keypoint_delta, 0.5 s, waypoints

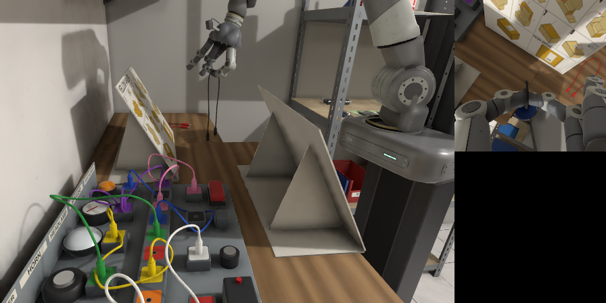R -40 148 1052, -31 94 -16, -64 -9 76, 0, tips 0 -16 158, 30 103 173, 0 2 160, -30 97 175. Base. Camera 1267, 2 38 93, 100 -6 0

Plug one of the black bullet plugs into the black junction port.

R500501500503500496498499503t500503499i500506496m500496498r500499500 B500500500
